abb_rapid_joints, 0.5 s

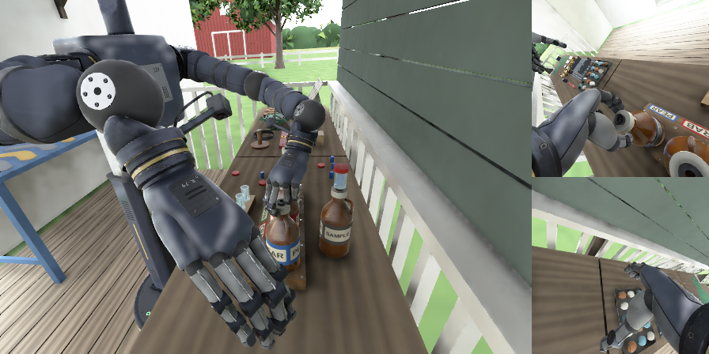R joints 91 65 -90 85 66 -62 44, 631 -442 346, 0 0 -100, 95 -30 0, 96, tips 15 -26 115, 21 120 115, 4 120 116, -13 121 113, -28 116 93. L joints 76 -5 -82 42 107 -67 -66, 575 -130 230, 0 0 -100, 24 97 0, 50, tips 15 -14 124, 24 -79 125, 6 -79 125, -9 -40 64, -22 -39 57. Torso joints 784. Base. Camera 753 -597 583, -37 80 -48, 92 39 -6
T_ROB_R: MoveAbsJ [91.3,64.7,-90.5,85.5,65.7,-62.3,44.4], vmax, fine, tool0;
T_ROB_R: g_MoveTo 96.0;
T_ROB_R: Set_thumb [14.7,-25.9,115.0];
T_ROB_R: Set_index [21.2,120.1,115.0];
T_ROB_R: Set_middle [3.9,120.2,116.5];
T_ROB_R: Set_ring [-12.6,121.0,112.9];
T_ROB_R: Set_little [-28.1,116.0,93.3];
T_ROB_L: MoveAbsJ [75.8,-4.6,-82.2,42.2,107.2,-67.4,-65.8], vmax, fine, tool0;
T_ROB_L: g_MoveTo 49.7;
T_ROB_L: Set_thumb [14.8,-14.4,124.5];
T_ROB_L: Set_index [23.5,-79.1,125.5];
T_ROB_L: Set_middle [6.2,-79.0,125.4];
T_ROB_L: Set_ring [-9.5,-39.9,64.3];
T_ROB_L: Set_little [-21.9,-39.3,57.4];
Set_torso [783.7];
Set_base [0.0,0.0,0.0];

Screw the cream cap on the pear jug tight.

T_ROB_R: MoveAbsJ [91.3,64.7,-90.4,85.4,65.7,-62.3,44.3], vmax, fine, tool0;
T_ROB_R: Set_thumb [14.7,-26.1,114.9];
T_ROB_R: Set_middle [3.9,120.2,116.4];
T_ROB_R: Set_ring [-12.6,121.2,112.9];
T_ROB_R: Set_little [-28.3,117.4,92.5];
T_ROB_L: MoveAbsJ [80.0,6.1,-94.7,70.2,82.1,-44.3,1.3], vmax, fine, tool0;
T_ROB_L: g_MoveTo 50.0;
T_ROB_L: Set_thumb [14.9,-14.1,124.4];
T_ROB_L: Set_index [23.5,-78.8,125.5];
T_ROB_L: Set_middle [6.2,-79.1,125.4];
T_ROB_L: Set_ring [-9.5,-39.9,65.4];
T_ROB_L: Set_little [-20.8,-39.4,59.2];
